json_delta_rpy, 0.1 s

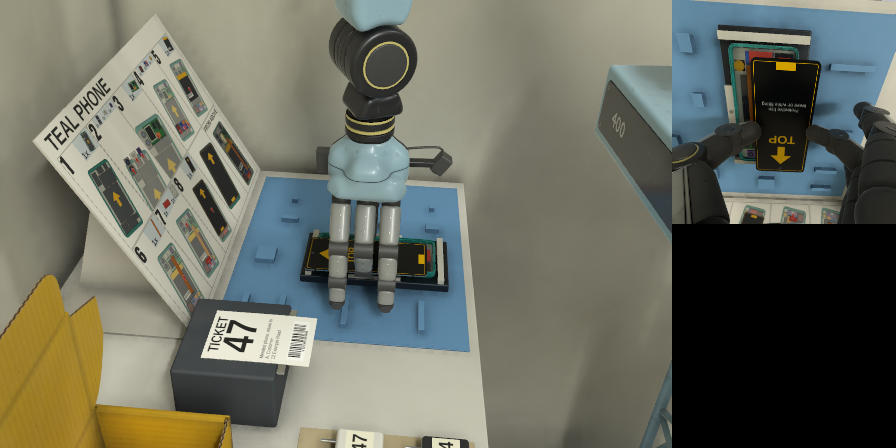R 413 -192 42, -1 0 -100, 11 99 0, 55, tips 0 -40 165, 30 95 176, 0 38 167, -30 94 176. Camera 475 609 618, -2 -83 -55, -100 1 2

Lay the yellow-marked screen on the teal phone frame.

{"arm": {"position": {"x": 0.3, "y": -2.3, "z": 0.0}, "grip": 0.26}}
